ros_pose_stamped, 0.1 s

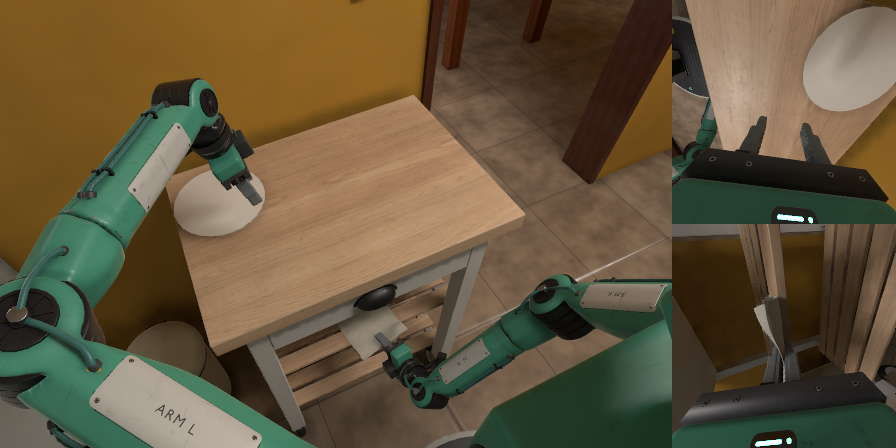R 535 46 470, 93 13 -34, -34 -6 -94, 4. L 684 246 1024, 0 -25 -97, 100 1 0, 50. Camera 92 293 1620, 58 -20 -79, -40 -91 -6
right_pose: {position: {x: 0.5354, y: 0.0462, z: 0.4696}, orientation: {x: -0.621, y: 0.533, z: -0.380, w: 0.430}}
right_gripper: {position: 0.0041}
left_pose: {position: {x: 0.6841, y: 0.2458, z: 1.0237}, orientation: {x: 0.699, y: 0.703, z: -0.089, w: 0.092}}
left_gripper: {position: 0.0500}

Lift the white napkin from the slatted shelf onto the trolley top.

right_pose: {position: {x: 0.5338, y: 0.0463, z: 0.4724}, orientation: {x: -0.621, y: 0.533, z: -0.381, w: 0.430}}
right_gripper: {position: 0.0000}
